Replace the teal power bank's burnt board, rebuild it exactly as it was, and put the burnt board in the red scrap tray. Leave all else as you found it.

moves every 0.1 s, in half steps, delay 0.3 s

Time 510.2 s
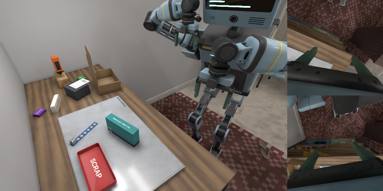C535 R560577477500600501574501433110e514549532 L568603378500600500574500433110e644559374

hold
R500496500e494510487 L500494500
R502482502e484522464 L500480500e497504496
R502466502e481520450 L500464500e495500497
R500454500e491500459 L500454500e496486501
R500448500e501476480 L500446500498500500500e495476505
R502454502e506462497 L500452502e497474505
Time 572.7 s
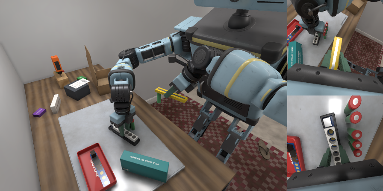C535 R476643374501600499561500579026e480583452 L524594380455582535561500579024e583552292

hold
R500502500500500500514
hold
hold
hold
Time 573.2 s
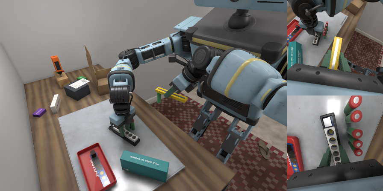C535 R476643374501600499561500579026e480583451 L524594380455582535561500579024e583552292

R500494500
R500470500
R500444500498498500491e490468504
R497442507498484502500
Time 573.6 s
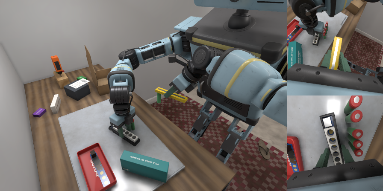C535 R476643374501600499561500579040e480583451 L524594380455582535561500579024e583552292

R494458513499464508500
R489476516496442515500
R487490519495424517500
R485496519495416519500
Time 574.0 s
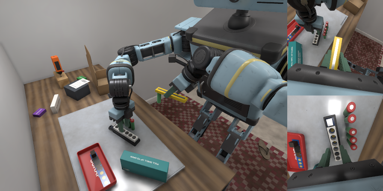C535 R476633375499600498554502584031e478577453 L524594380455582535561500579024e582552292

R485498521494414521500
R487500520494414521500
R487500520495414519500
R487498520496414521500e503486554
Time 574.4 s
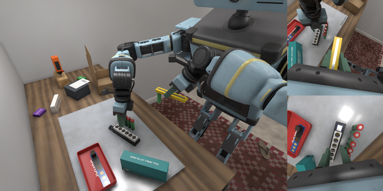C535 R473630379489599491500509600031e477575462 L524594380455582535561500579024e582552292

R489498520493416519500
R493498517484416515500
R495498517475418510500
R495496515471428507500
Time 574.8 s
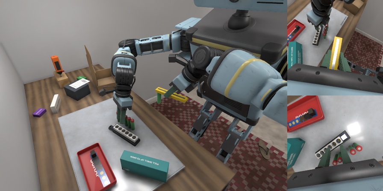C535 R471630383484596477440509579031e478573474 L524594380455582535561500579024e582552292

R496496513470434503500
R498496513471438499500
R500496512471442499500
R500496512471444499500
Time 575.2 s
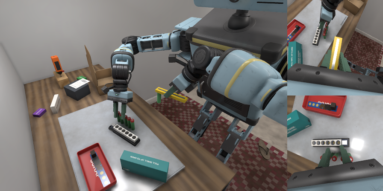C535 R470630387497589454406514532031e482575489 L524594380455582535561500579024e582552292

R500496514471440499500e512538508
R503496516469436499500e513558494
R503498520467432500500e509556480
R504496524465428500500
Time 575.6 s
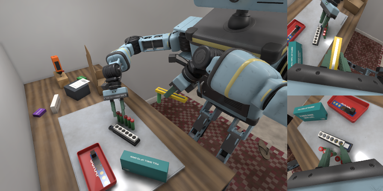C535 R469629389521577440402517487031e485579494 L524594380455582535561500579024e582552292

R504496524465428500500
R501494518471442499500
R500496512482462499500
R501498508492482501500
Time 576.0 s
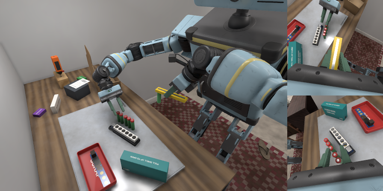C535 R470627394553562442422508438031e485589487 L524594380455582535561500579024e583552292

hold
hold
R500502500500500500500
hold
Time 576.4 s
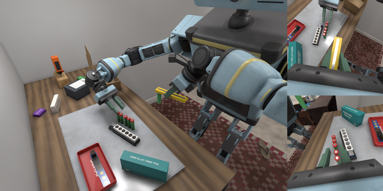C535 R470627397566555449439500421031e485590482 L524594380455582535561500579024e583552292

hold
hold
R500518498
R500536498
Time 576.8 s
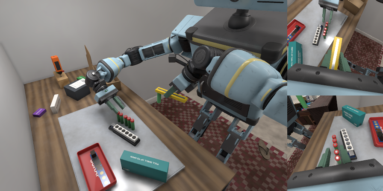C535 R470627397566555449439499421031e485590482 L524594380455582535561500579024e583552292

R502546500
R500540500500498500500
R500526500
hold
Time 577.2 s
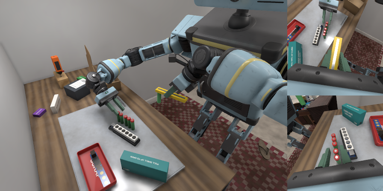C535 R470632396566555449439499421031e485593481 L524594380455582535561500579024e583552292

hold
R500500500500500500483
hold
hold
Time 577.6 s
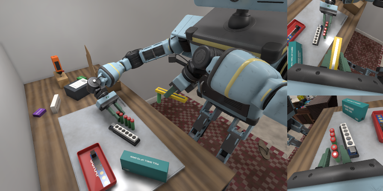C535 R470636396567555449440499420031e485594480 L524594380455582535561500579024e583552292

R500498500500500500493
hold
hold
R500500500
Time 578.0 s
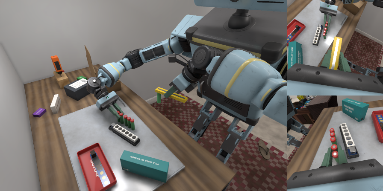C535 R470636396567555449440499420017e485594480 L524594380455582535561500579024e583552292

R500496500
R500476500
R500454500
R500444500
R499448494
R498470466
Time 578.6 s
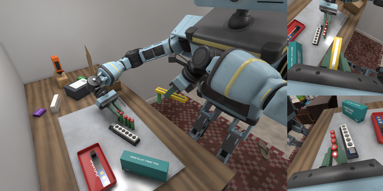C535 R470631396566555449440499420017e485592481 L524594380455582535561500579024e583552292

R498490431
R508504407
R523506399
R549508410
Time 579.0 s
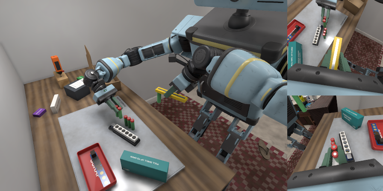C535 R470625389567555450440500420017e483591475 L524594380455582535561500579024e583552292

R569506429e502510477
R565504452
R547500469
R524500486500502500500
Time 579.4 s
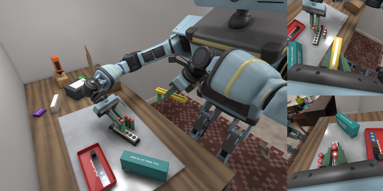C535 R479626370567555450440500420017e483593463 L524594380455582535561500579024e582552292

hold
hold
hold
hold
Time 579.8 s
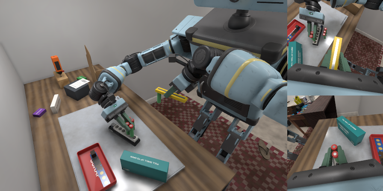C535 R486626366566555449439500421017e483594463 L524594380455582535561500579024e582552292

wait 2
R502500500
R506502499
R510502498
R510504498
R506506499
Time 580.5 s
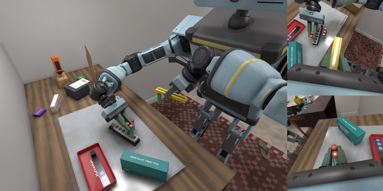C535 R486626366566555449439500421017e483595463 L524594380455582535561500579024e582552292

R502510500
R500510500
R502510500
R500510500
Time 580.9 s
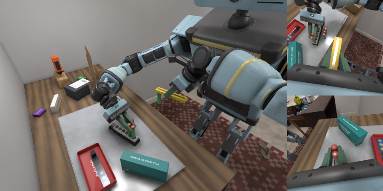C535 R487628366566555449439500421017e483595463 L524594380455582535561500579024e582552292

R500512500
R500512500
R500510500
R500510500
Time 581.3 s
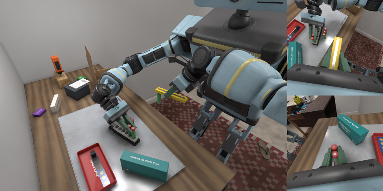C535 R487630366566555449439500421017e484596463 L524594380455582535561500579024e582552292

R500510500
R500508500
hold
hold
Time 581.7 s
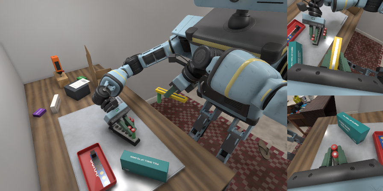C535 R487633366566555449439500421017e484597463 L524594380455582535561500579024e582552292

hold
R500500500500500500514
hold
hold
hold
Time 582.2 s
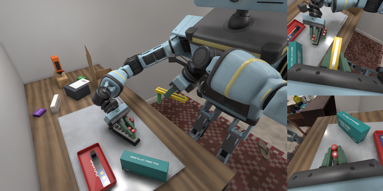C535 R487633366566555449439500421018e484597463 L524594380455582535561500579024e582552292

R500490500
R500472500
R500456500
R500452500
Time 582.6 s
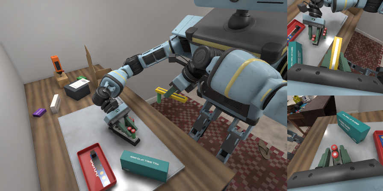C535 R487633366566555449439500421031e484597463 L524594380455582535561500579024e582552292

R498466514
R495490541
R491508565
R491514577
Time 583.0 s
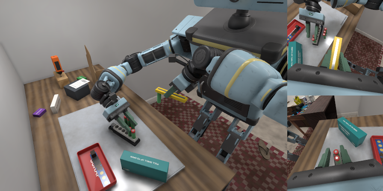C535 R487624367566555449439500421031e483594464 L524594380455582535561500579024e583552292

R492512570
R493510552
R495506529
R500504512
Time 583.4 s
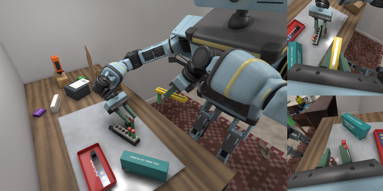C535 R485626381566555449439499421031e485594477 L524594380455582535561500579024e582552292

R500500502
hold
hold
hold
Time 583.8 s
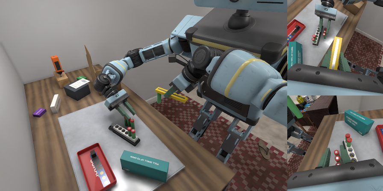C535 R485627385566555449439500421031e485593481 L524594380455582535561500579024e582552292

R500516500
R500534500
R500546500
R500548502
R500544502
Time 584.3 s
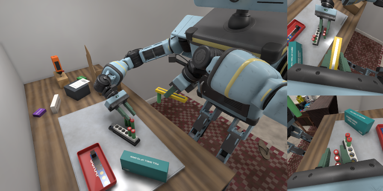C535 R485630385566555449439500421031e486595480 L524594380455582535561500579024e583552292

R500536500
R500520498
R500506500
hold
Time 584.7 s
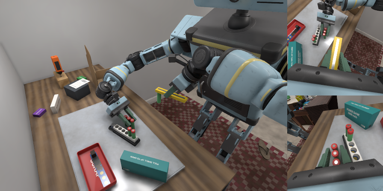C535 R485639385566555449439500421031e487598479 L524594380455582535561500579024e582552292

R500500500500500500482
R500500500
hold
hold
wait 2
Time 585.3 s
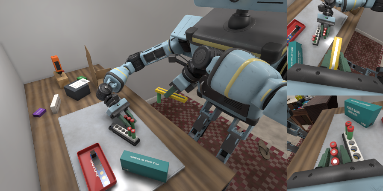C535 R485640385566555449439500421031e487599479 L524594380455582535561500579024e582552292

hold
hold
R500500500500500500493
R500500500500500500504
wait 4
R500476500e493484505
R500454500
R498442500
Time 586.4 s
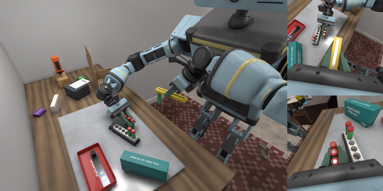C535 R485640385566555449439500421018e487599479 L524594380455582535561500579024e582552292

R497448496
R487468482
R476494466
R467506453
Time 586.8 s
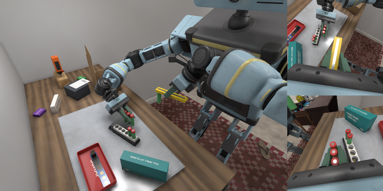C535 R485630385566555449439500421018e485594480 L524594380455582535561500579024e582552292

R465510451
R473508462
R481506475
R490502488
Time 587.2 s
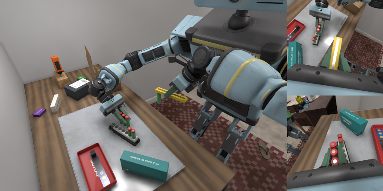C535 R478630376566555449439500420018e483595469 L524594380455582535561500579024e582552292

R497500496
hold
hold
hold
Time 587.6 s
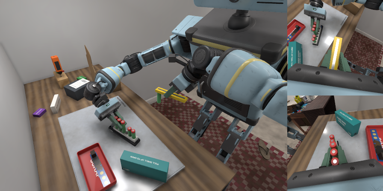C535 R476630373566555449439500421018e483595464 L524594380455582535561500579024e582552292

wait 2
R502500500
R506500499
R510500498
R512500498
R510502500
R508504501
